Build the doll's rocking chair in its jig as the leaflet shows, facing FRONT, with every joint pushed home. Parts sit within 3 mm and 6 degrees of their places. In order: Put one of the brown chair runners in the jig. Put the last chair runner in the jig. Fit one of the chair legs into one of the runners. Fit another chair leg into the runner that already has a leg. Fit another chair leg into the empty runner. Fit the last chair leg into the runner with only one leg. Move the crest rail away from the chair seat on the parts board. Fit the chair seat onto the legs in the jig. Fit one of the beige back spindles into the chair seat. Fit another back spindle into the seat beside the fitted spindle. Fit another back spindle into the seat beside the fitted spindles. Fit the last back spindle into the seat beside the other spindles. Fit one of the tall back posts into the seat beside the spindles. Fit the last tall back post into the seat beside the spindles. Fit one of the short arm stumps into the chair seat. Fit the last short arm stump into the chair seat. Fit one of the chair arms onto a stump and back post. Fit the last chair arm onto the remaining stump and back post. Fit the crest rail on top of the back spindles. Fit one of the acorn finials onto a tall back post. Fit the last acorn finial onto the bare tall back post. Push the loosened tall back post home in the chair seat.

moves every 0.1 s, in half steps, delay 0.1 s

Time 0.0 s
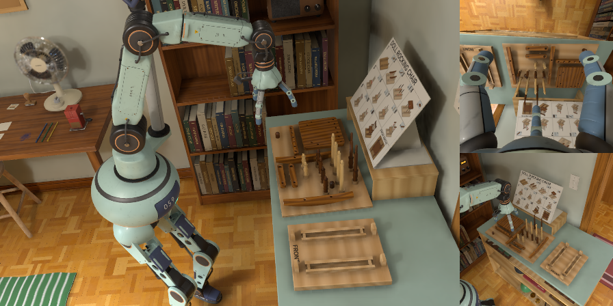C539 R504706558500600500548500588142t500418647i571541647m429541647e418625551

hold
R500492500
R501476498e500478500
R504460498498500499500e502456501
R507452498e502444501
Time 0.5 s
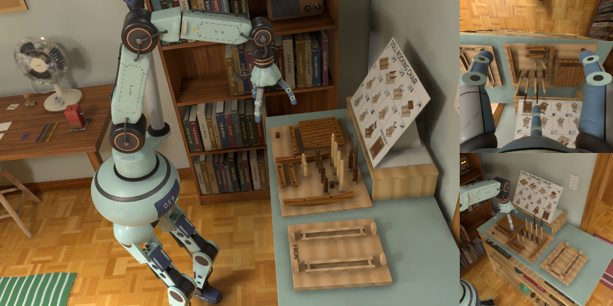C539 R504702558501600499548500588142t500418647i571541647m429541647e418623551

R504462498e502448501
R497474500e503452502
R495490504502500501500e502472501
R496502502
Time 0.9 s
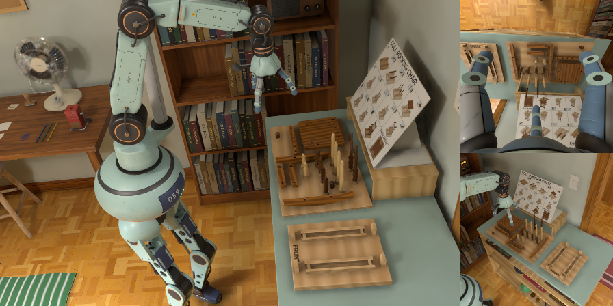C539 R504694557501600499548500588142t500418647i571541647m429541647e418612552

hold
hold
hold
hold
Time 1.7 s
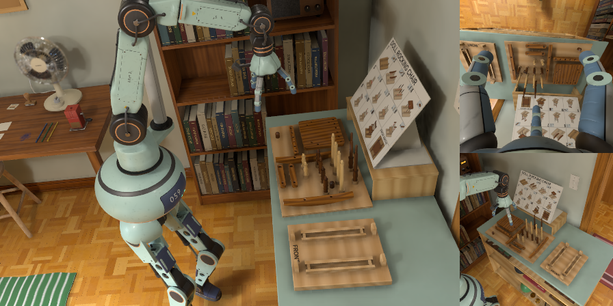C539 R504695560501600499545500590142t500418647i571541647m429541647e419611550

B530474558
B534471566
B537470570
B536471569
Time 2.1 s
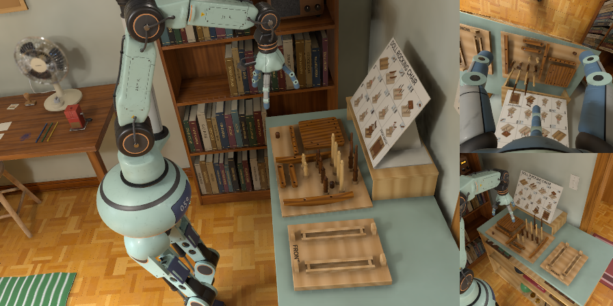C539 R508695563501600500527500596142t500418647i571541647m429541647e426611540

B535471567
B531474560
B526478550
B520484538
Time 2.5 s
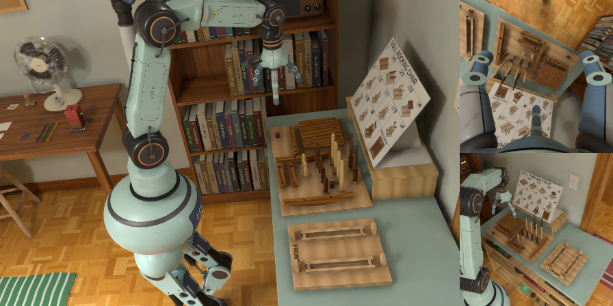C539 R512695569501600500508500600142t500418647i571541647m429541647e435611530

B511490523
R498500506 B504496509
hold
hold
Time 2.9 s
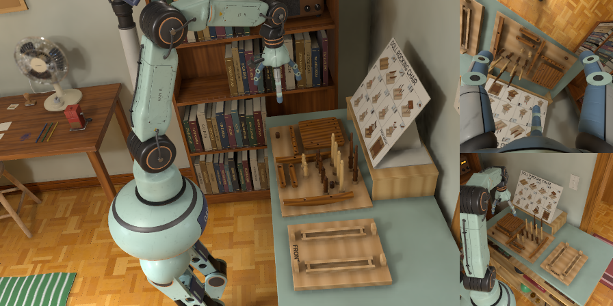C539 R513695571500600500502500600142t500418647i571541647m429541647e440611527

hold
hold
R501488498t500507500i494497500m506497500
R500480500t500512500i490494500m510494500
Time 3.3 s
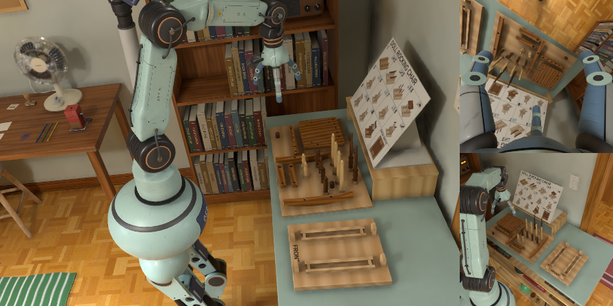C539 R513695571500600500502500600142t500418647i571541647m429541647e439611527

R503488492t500511500i490494500m510494500
R511508483t500509499i491495499m509495499
R519536469t500506500i491495500m509495500
R526558457t500505500i490495500m510495500
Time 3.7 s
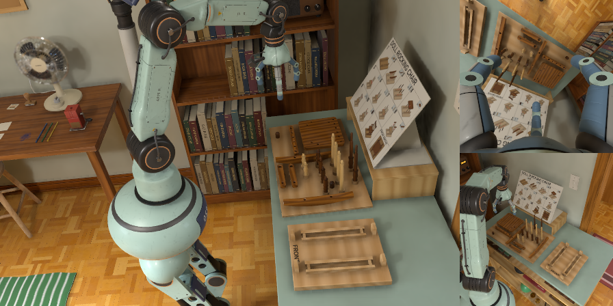C539 R514694569501600500502500600119t500432647i558534647m442534647e439611526

R533578444t500505500i490494500m510494500
R539594437t500507500i490494500m510494500
R541602433t500508500i490494500m510494500
R540602432t500508500i490494500m510494500
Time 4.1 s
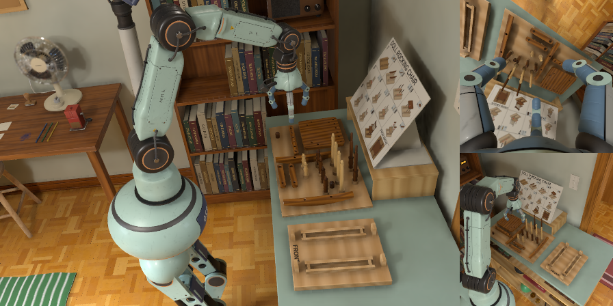C539 R522713556500600500502500600096t500439647i547527647m453527647e446613525

R539600434498498499500t500508500i490494500m510494500
R539602434498496499500t500508500i490494500m510494500
R541604433t500509500i489494500m511494500
R543602432501498498500t500510500i495497500m505497500
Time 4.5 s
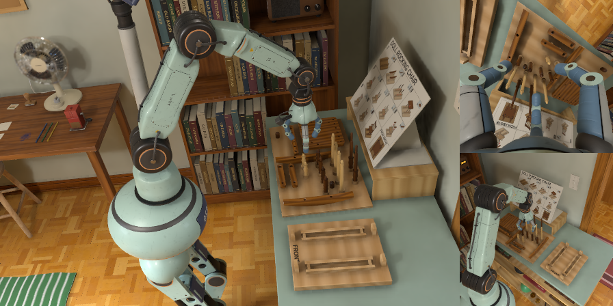C539 R530735541500600500501500600072t500449647i535520647m465520647e459620524

R540598435501496498500t500512500i495497500m505497500
R538594438t500512500
R531586450t500503500i495497499m505497499
R523570464t500512497i482490494m518490494
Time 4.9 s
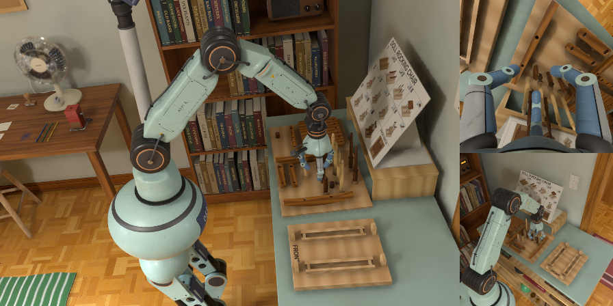C539 R538757527499600501499499600054t500463647i530517647m470517647e475631520

R512552481498500499500t500505499i494497498m506497498
R505534494t500515496i486492494m514492494
R500518500t500498501i510505503m490505503
R500506500
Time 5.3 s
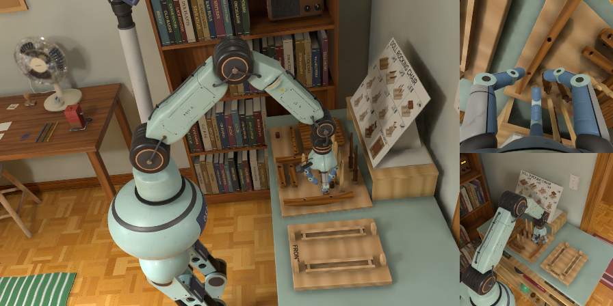C539 R541767523499600500499500600029t500473644i517510643m483510643e482639518

hold
hold
R500510500
R497522500
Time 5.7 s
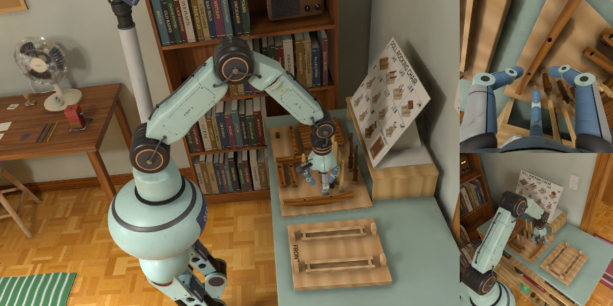C539 R541768523500600500499500600050t500467646i528516647m471516647e482639518

R497534500
R499544502
R500548500
R500542500
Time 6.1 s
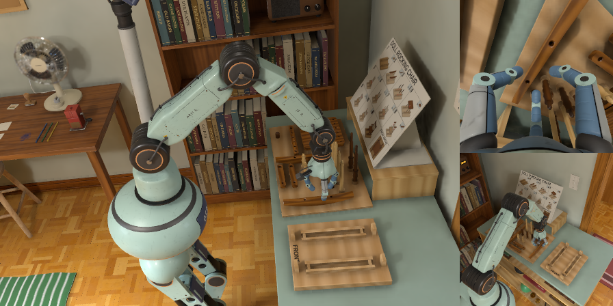C539 R540776523500600500499500600050t500467646i529516647m471516647e486643518

R498532499
R500522500
R500512500
hold
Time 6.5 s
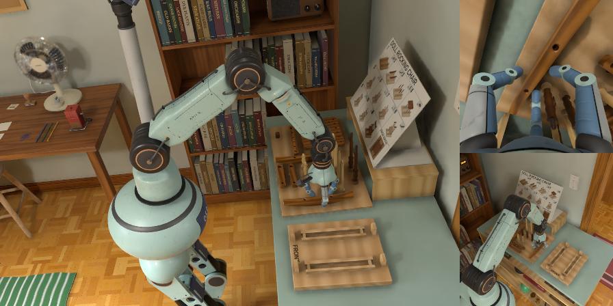C539 R540782523500600500499500600050t500467646i529516647m471516647e489648519

hold
Rt500504500i495498500m505498500
hold
hold
Rt500504500i496497500m504497500
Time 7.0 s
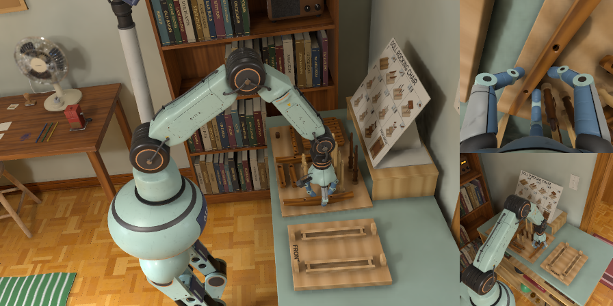C539 R540782523500600500499500600043t500470646i525515647m475515647e489648519

Rt500504500i496497500m504497500
Rt500504500i496497500m504497500
Rt500504500i495498500m505498500
Rt500504501i495498500m505498500
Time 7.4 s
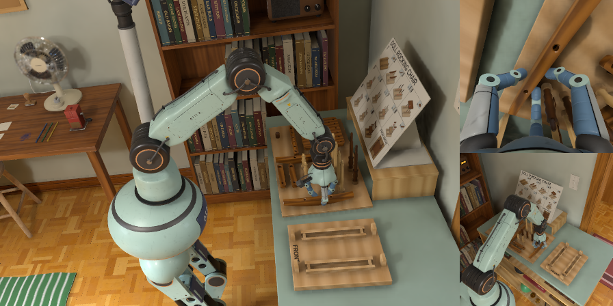C539 R540782523500600500499500600033t500474646i521512647m479512647e489648519

Rt500504501i495498500m505498500
Rt500504500i495497500m505497500
Rt500506500i496497500m504497500
Rt500501500i495496500m500499500
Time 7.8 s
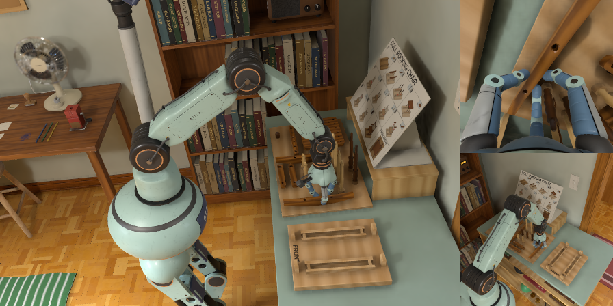C539 R540782523500600500499500600024t500478647i516510647m484510647e489648519

Ri495496499
Rt500500499i494495499
Ri496497499
R500500500t500508497i495496497m506496497
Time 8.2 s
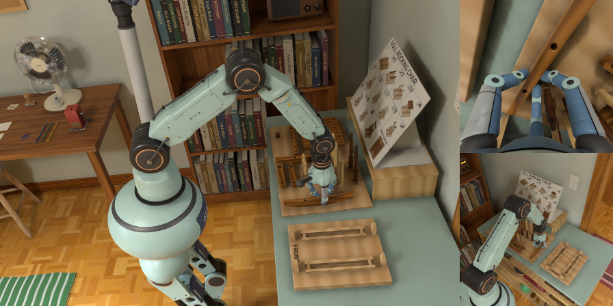C539 R540782523500600500499500600021t500477648i512508647m484510647e489648519

Rt500512495i491493494m511493494
Rt500515494i488491492m515491492
R500496500i490490493m510492494
R500484500i491491493m508493495
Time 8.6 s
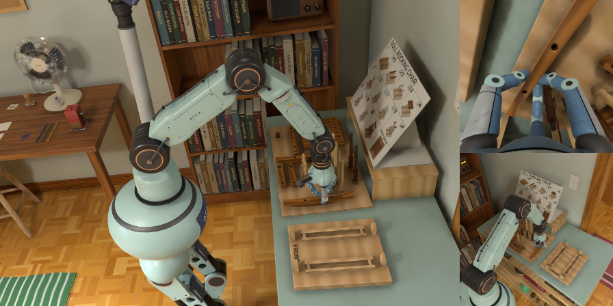C539 R540782523500600500499500600012t500479647i506508645m492508643e489648519

R498470499i492491494m506493496
R499460492
R502458478
R505458451499500502500
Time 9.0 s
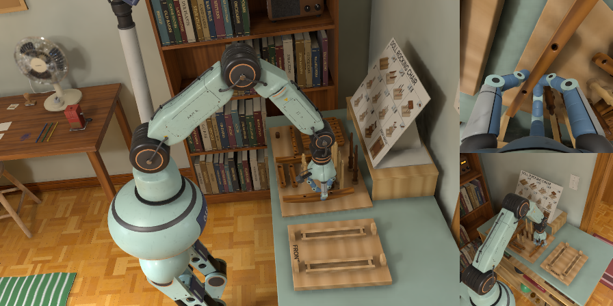C539 R540775522500600500499500600012t500479647i506508644m493508643e486644518

R507460422
R510466399
R511470382499502502500
R511474375496502502500
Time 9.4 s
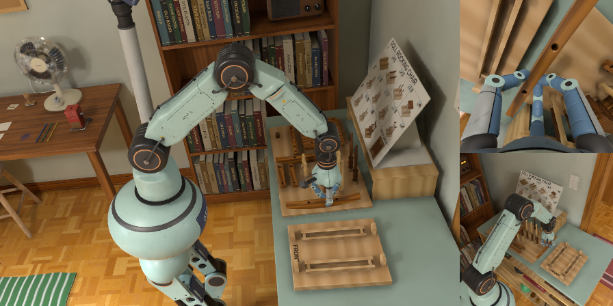C539 R541767503499600500499500600012t500479647i506508644m493508643e483640510

R513478376496502502500
R513484376496504502500
R511488375i494491495m506492496
R511500385497502500500
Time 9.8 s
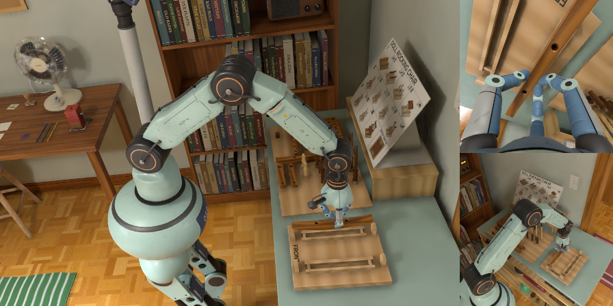C539 R544763475498600498501502600012t500479647i506508644m493508643e482641496

R510510402
R508520425497500500500
R505528448497500500500
R502530474
